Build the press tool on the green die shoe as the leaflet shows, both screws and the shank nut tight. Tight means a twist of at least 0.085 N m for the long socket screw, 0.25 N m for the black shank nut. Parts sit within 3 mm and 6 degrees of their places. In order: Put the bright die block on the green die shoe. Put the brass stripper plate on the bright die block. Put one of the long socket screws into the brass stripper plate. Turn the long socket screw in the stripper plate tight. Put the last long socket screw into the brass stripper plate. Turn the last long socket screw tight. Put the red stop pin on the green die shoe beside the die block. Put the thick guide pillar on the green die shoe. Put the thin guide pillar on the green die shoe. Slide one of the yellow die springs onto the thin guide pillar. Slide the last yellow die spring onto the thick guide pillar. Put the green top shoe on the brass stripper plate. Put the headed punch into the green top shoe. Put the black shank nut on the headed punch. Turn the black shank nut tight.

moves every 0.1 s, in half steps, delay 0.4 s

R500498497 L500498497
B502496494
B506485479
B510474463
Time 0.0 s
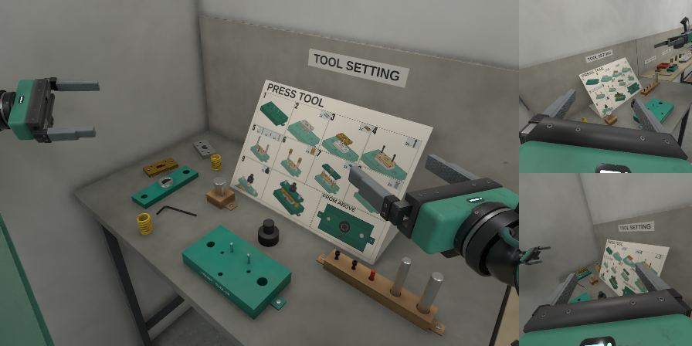C533 R543558343468507594595505532110e525589212 L422563401597508523518539410110e357574297

B511469455
B510473462
B506484478
hold
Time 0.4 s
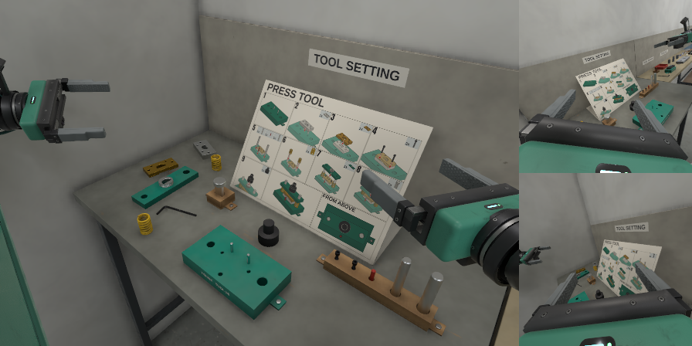C533 R549557337472507596596505528110e527589209 L431564400598507518514538409110e360574299

hold
hold
hold
hold
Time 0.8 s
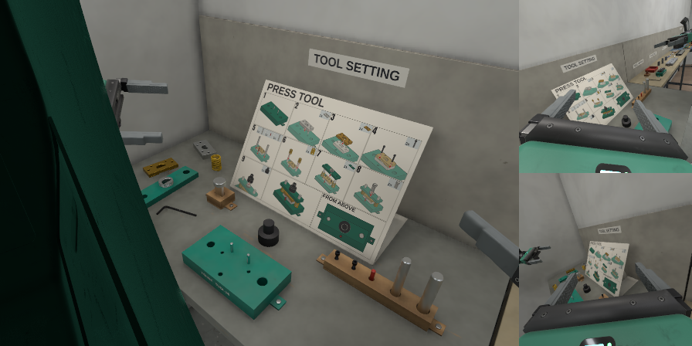C533 R568558320480506598598506519110e532589194 L457562393599508509505539408110e376574301

hold
hold
hold
hold
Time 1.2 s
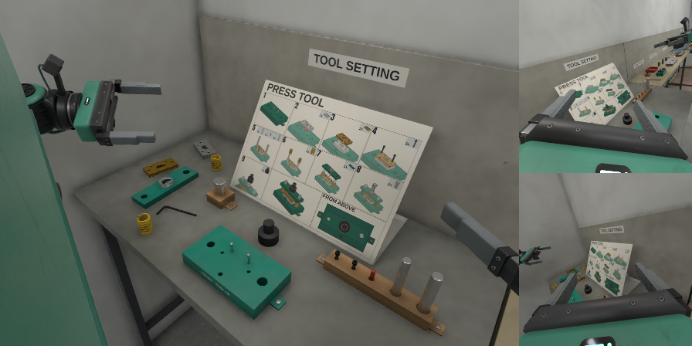C533 R565557322480507598598505519110e531589195 L453564396599508510506539408110e375574302

hold
L504498496
L513498495504504501500
L527502495511508503500
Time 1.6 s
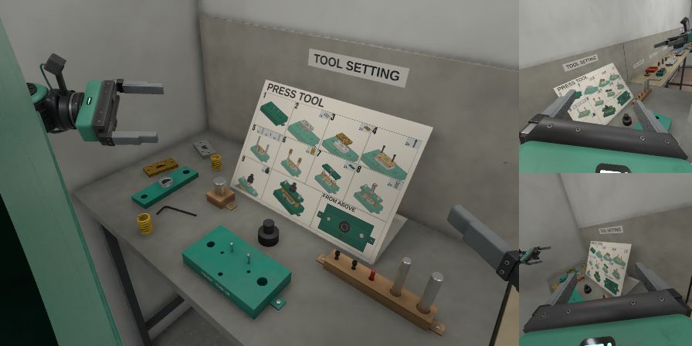C533 R566557322480507598598505519110e531589194 L454563395599508510506539408110e375574302

L544504492521512504500
L561506489528518505500e514510538
L575506483536524506500e514510552
L587508478543528507500e519512562
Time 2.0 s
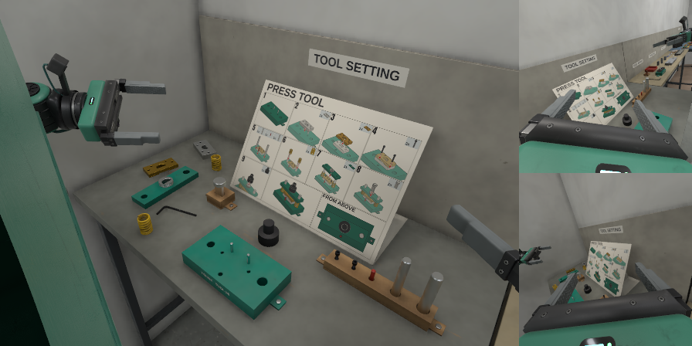C533 R566558322480507598598505519110e531589195 L455563395599508509505540408110e376574302

L597508471551532507500e526512569
L605506465560538504500e530508578
L607508461568542504500e533506587
L605510453574546504500e536500595
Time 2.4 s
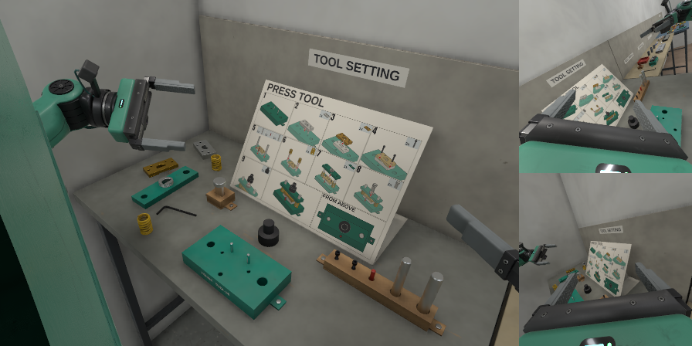C533 R566558322480507598598505519110e531589195 L470565393599512495489560421110e379576311

L602512448581552502500e539494601
L595516447588556501500e542486604
L584520450590560498500e544478605
L570526453593564498500e542468606
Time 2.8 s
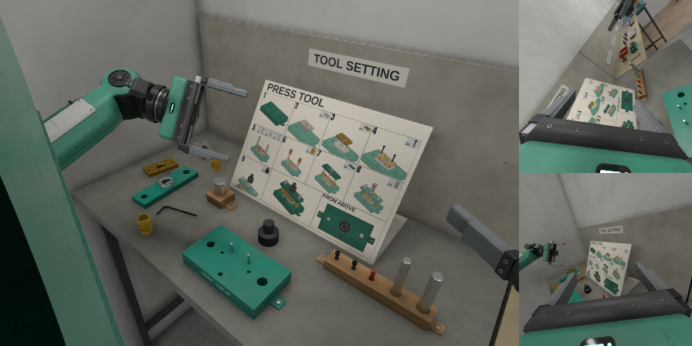C533 R566558322480507598598505519110e531589194 L493568386594523474469587463110e385579327

L554532460595568496500e539460604
L539536474596570498500e538452599
L525538488595574499500e535442597
L510540501592576502500e532434591
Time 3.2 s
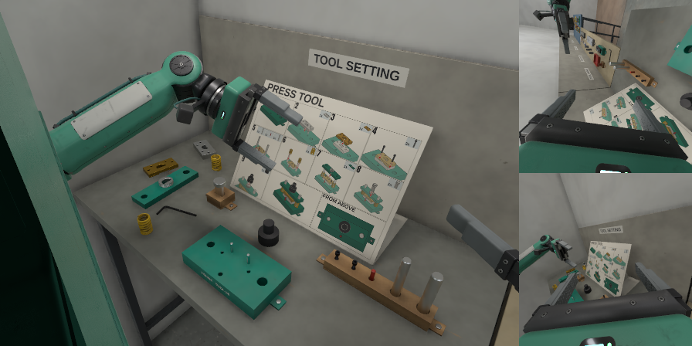C533 R566557322480507598598505519110e531589194 L513572375579545458469588537110e394576349

L496542518588578506500e525430584
L482540533582576509500e520428574
L471534547578576514500e514426566
L463528559573574517500e509426558
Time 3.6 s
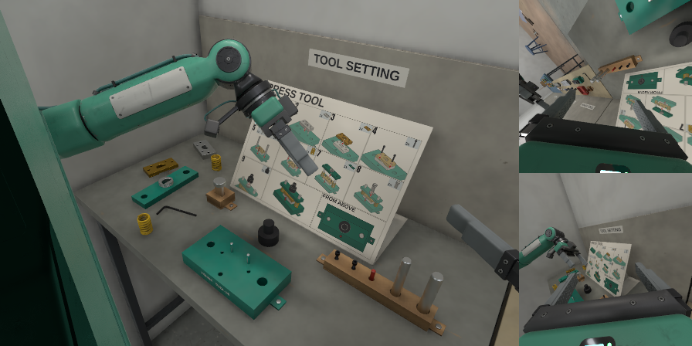C533 R566557322480507598598505519110e531589194 L521581371557574463508540592110e401566370

L458522565566570521500e503428549
L452516571560566524500e500432541
L449510571553560526500e495436531
L448504569546552527500e492442526
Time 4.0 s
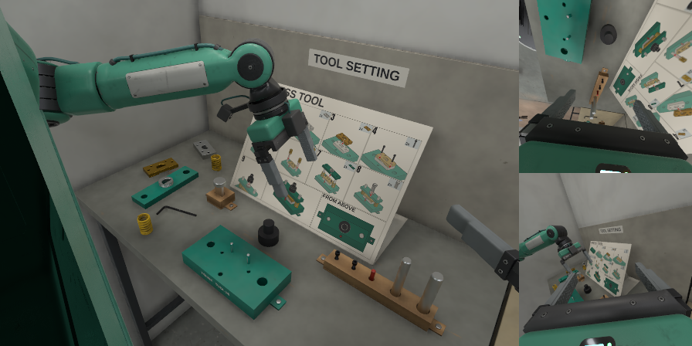C533 R566557322480507598598505519110e531589194 L516590380534593488560488579110e405550386

L448498564540546527500e492448520
L452496556535540525500e489454514
L457494548529534525500e490464510
L461492541523526522500e493470507
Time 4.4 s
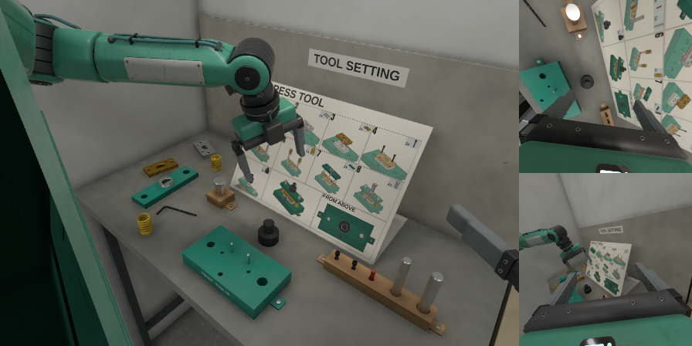C533 R566557322480507598598505519110e531589194 L506593396518597516592478533110e404535395

L468492533517520517500e494474506
L478494523512514511500
L486496512507508507500
hold
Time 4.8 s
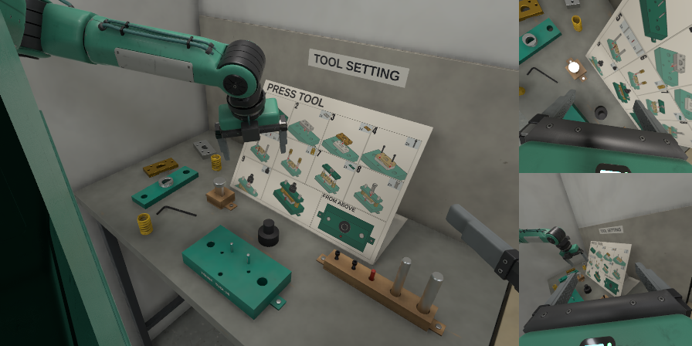C533 R566557322480507598598505519110e531589194 L497593407508594534599490504110e401524399

hold
L500496497500500500500
hold
hold
